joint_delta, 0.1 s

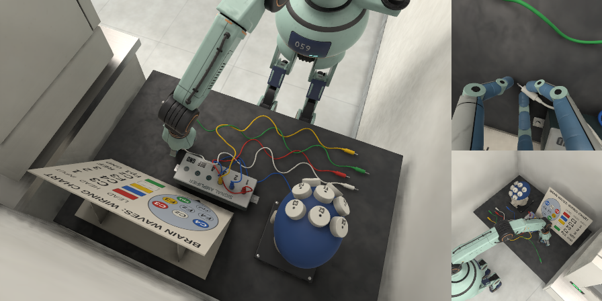R joints 18 64 57 -13 54 -76, 584 -262 14, -9 -21 -97, 40 89 -22, 21, tips 0 -34 146, 11 1 145, -11 0 145. Torso joints 287. Base. Camera 897 37 839, -39 -17 -91, -39 92 -1

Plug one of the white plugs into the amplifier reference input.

R505479522500498495485t500500500i483498492m517499491 B500500500
